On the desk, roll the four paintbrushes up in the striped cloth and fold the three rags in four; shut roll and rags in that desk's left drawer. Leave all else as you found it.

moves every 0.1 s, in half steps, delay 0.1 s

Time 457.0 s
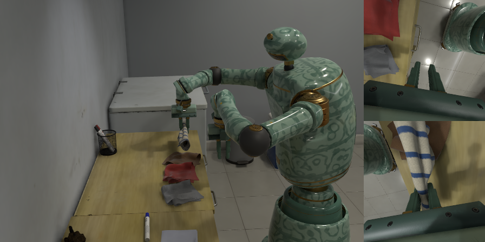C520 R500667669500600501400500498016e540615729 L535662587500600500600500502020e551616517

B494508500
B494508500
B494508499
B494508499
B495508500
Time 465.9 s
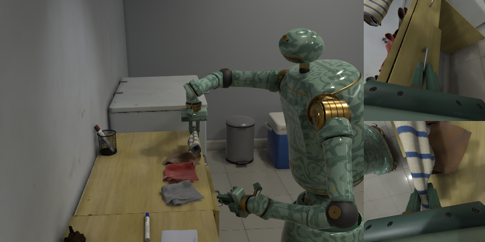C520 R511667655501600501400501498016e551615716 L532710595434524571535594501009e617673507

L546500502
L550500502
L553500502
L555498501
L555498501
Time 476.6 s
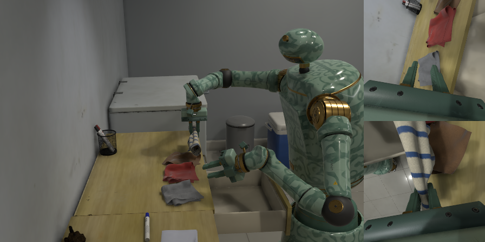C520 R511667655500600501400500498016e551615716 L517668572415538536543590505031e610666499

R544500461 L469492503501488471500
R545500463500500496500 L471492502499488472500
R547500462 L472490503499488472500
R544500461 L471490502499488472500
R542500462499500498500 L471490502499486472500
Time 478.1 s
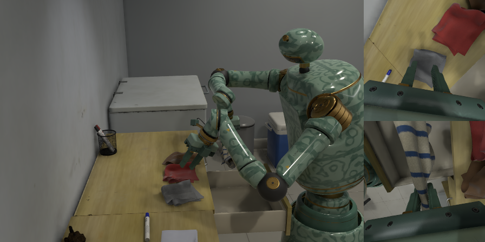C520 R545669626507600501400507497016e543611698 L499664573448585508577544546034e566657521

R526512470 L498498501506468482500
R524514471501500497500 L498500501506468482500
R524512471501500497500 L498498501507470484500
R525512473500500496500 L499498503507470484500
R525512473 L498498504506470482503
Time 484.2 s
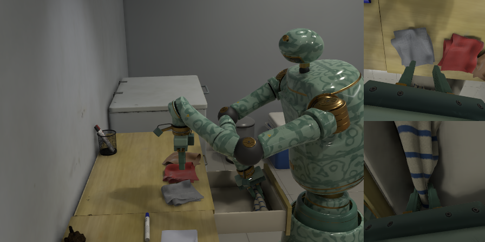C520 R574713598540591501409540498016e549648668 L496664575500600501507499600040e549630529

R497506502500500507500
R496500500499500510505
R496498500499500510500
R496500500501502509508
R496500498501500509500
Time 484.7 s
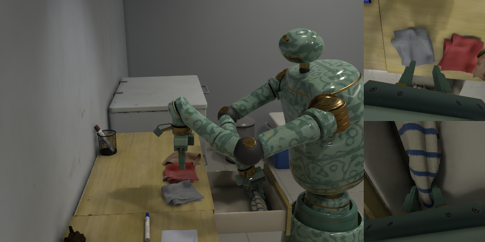C520 R573714598535594501406535497030e549648669 L496664575500600501507499600040e549630529

R496500498501500509505
R496500500499500510500
R496498500498500508511
R494498501500500507500
R491498501501500509510
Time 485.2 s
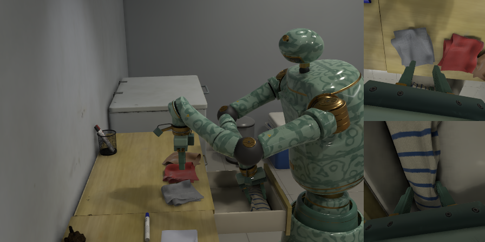C520 R572714598527596500404527498051e548647669 L496664575500600501507499600040e549630529

R490498499501500509500
R490498499500500507511
R490498499500500507500
R489498502501500509510
R491498501501500509500
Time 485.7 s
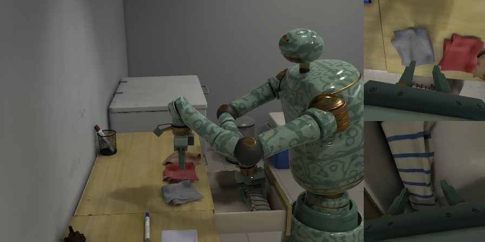C520 R569714598520598500402520498072e548645668 L496664575500600501507499600040e549630529

R491498501500500507500
R493498500499500506500
hold
hold
hold
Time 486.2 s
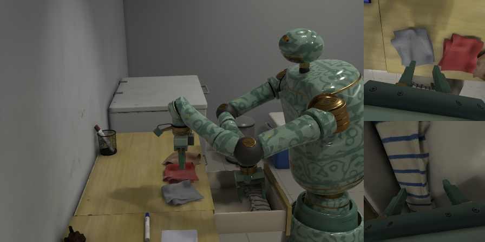C520 R567714598514599500401514498082e547644668 L496664575500600501507499600040e549630529

R499478503
R497456502499500503497
R497450502500500504500
R497450499500500504496
R497448499
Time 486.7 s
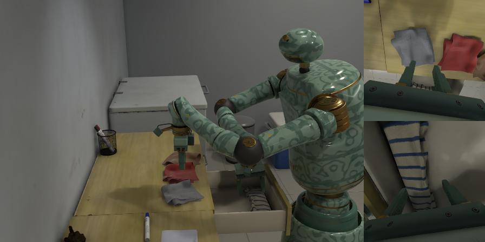C520 R566705598512599500401512498077e545639669 L496664575500600501507499600040e549630529

R495450503501500502500
R491452505502500503500
R491454508500498504496
R484460517499492503500
R477464524499486503497
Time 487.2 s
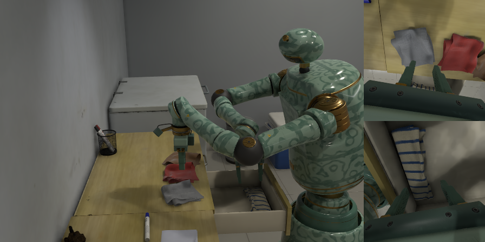C520 R564692600509600500400509497073e542628669 L496664575500600501507499600040e549630529

R471468530499482503500
R471472532499482503497e497488537
R467472534499482503500e499490540
R467472534499480503497
R467472534499480503500
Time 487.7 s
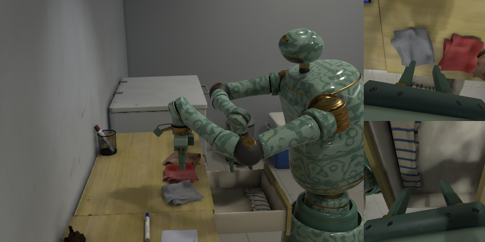C520 R555684608506600500402506480064e541623679 L496664575500600501507499600040e549630529

R469472533499482503497
R469472533500482504500
R469472533500482504497
R467472534499482503500
R469472533499484503497
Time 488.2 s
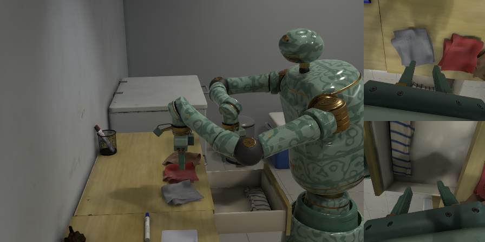C520 R546677617503600500407502463058e541619689 L496664575500600501507499600040e549630529

R467476534499482503500
R467480534499482503500
R463484535501480502500
R462492533501478502500
R462498533500478500500
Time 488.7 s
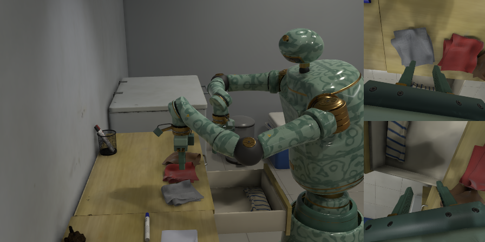C520 R536671627501600500416500446055e543617699 L496664575500600501507499600040e549630529

R461500536500480500500
R458500535500478500500
R458500535501478502497
R458502535501478502500e511520517
R460502534500478500500
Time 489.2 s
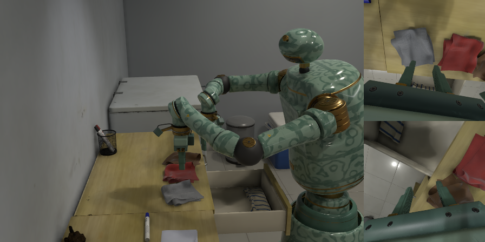C520 R524671636500600500428500430052e546620705 L496664575500600501507499600040e549630529

R460502534500478500500
R458500535500478500500
R458500535500478500500
R460502534501478502500
R462504530501478502500
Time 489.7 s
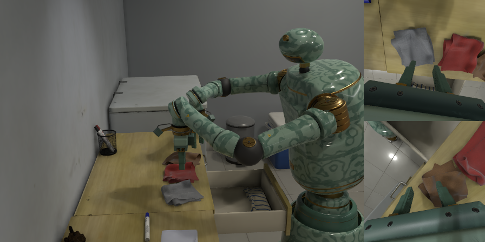C520 R513672645501600500445500417052e548624708 L496664575500600501506499600040e549630529

R465504527500480500500
R471508522500484500500
R479512515499490503500
R486518511499492503500
R486520508500492500500
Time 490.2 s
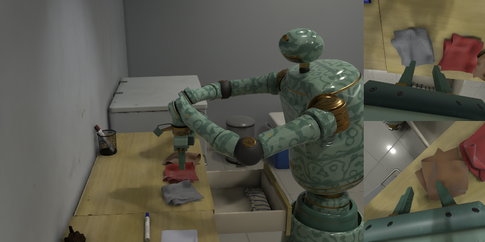C520 R505675651500600500458500409052e549627709 L496664575500600501507499600040e549630529

R487518506500492500500
R490518506501494502500
hold
R500502500500498500500
hold
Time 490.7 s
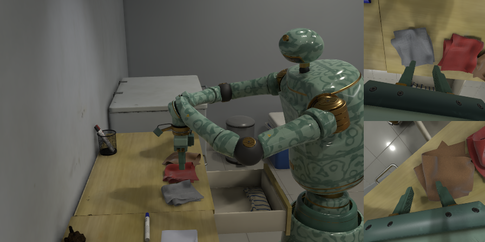C520 R502679653500600500463500407052e549630708 L496664575500600501507499600040e549630529

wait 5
R500496500
hold
R502498499
hold
R499504498498500501495
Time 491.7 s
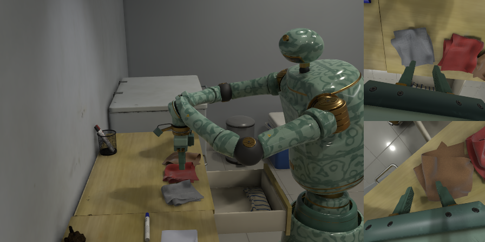C520 R502679653501600500463500407052e549630708 L496664575500600501507499600040e549630529

R495510496497500502500
R492516495495500503497
R491516494493500504500
R494514494
R498514497
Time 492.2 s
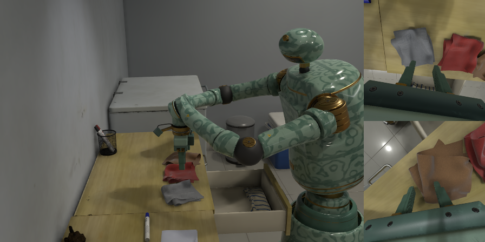C520 R500683651499600496463495407044e550633707 L496664575500600501507499600040e549630529

R500512500498500501500
R501512502
R501512502
R502512499
R502508499
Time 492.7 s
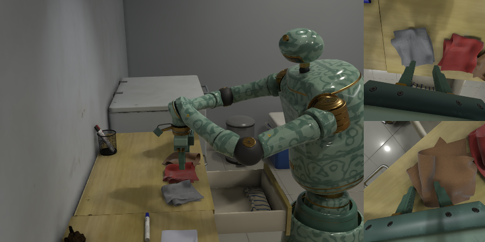C520 R500686651498600495463495407044e551636707 L496664575500600501507499600040e549630529

hold
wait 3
R500500500
R500502500
R502504499
R502506499
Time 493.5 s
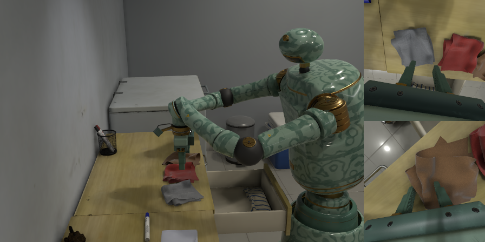C520 R500688651498600495463494407044e551636707 L496664575500600501507499600040e549630529

R502506499
R503506501
R501506502502500499494
hold
hold
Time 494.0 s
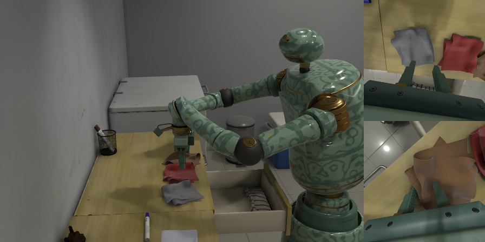C520 R500688651498600495463494407038e551637707 L496664575500600501506499600040e549630529

hold
R501506502500500500495
hold
hold
hold
R502506503502500499495
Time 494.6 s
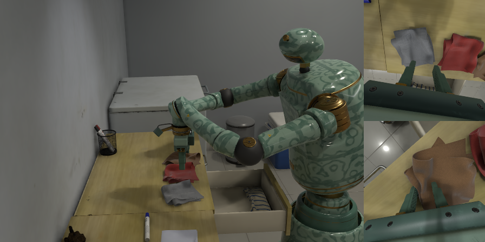C520 R500688651498600494463493407033e551637707 L496664575500600501507499600040e549630529

hold
hold
hold
R504506502502500499494
hold
R501506502
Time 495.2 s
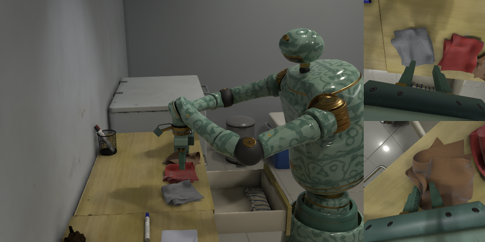C520 R500688651498600494463494407024e551637707 L496664575500600501507499600040e549630529

hold
R502506503502500499495
hold
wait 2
R501506502502500499494
hold
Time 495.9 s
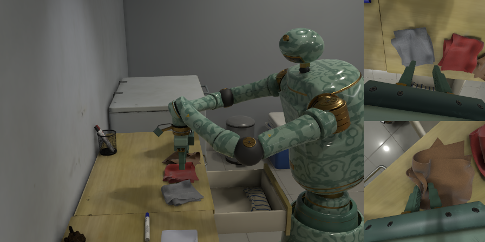C520 R500688651498600494464494407019e551637707 L496664575500600501506499600040e549630529

hold
hold
R504506502502502499495
hold
hold
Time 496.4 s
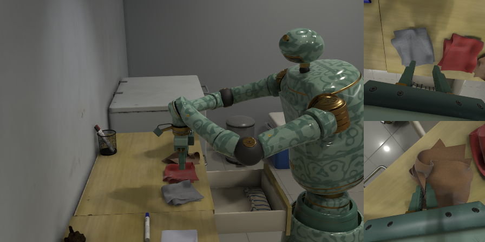C520 R500688651498600495463494407009e551637707 L496664575500600501507499600040e549630529

R501506502
R501506502502500499497
hold
R500500500500500500503
hold
hold
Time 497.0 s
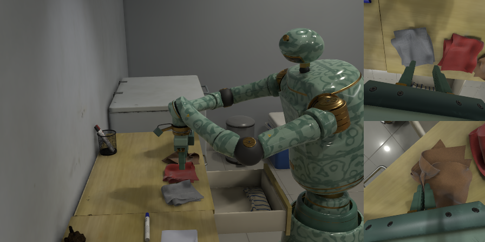C520 R499688651498600495463494407005e551637706 L496664575500600501507499600040e549630529

hold
hold
R501500502500500500497
hold
hold
hold
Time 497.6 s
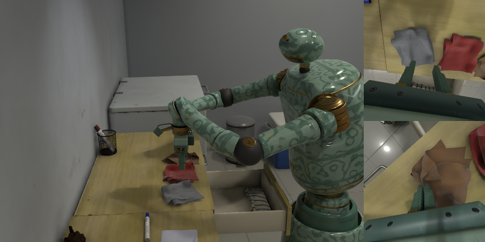C520 R499688651498600495463494407003e551637707 L496664575500600501506499600040e549630529

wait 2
R500494500
R500488500
R502484499
R502482499
R501478497
R500476496
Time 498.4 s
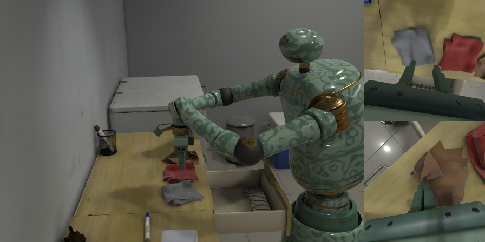C520 R499685651498600495463494407003e550635707 L496664575500600501507499600040e549630529

R499474494502502499500
R496472493
R498472492
R499474494
R501484497
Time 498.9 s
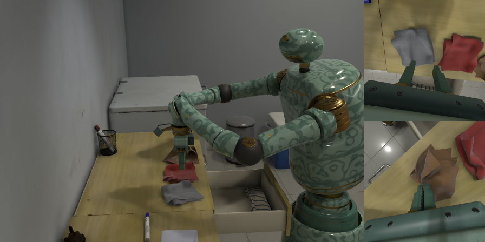C520 R499678649498600496462495408003e548630705 L496664575500600501506499600040e549630529

hold
R500498500
hold
R502498499
hold
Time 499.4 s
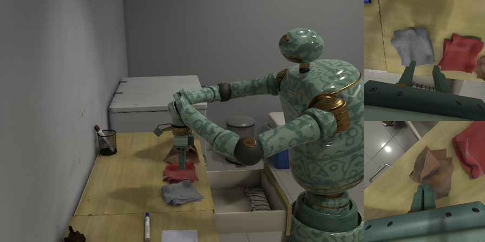C520 R498676649499600496462495408003e548629705 L496664575500600501507499600040e549630529

R503488501501506502500
R504472500499514503500
R508460498498518501500
R508458498499518498500
R506458499501518497500
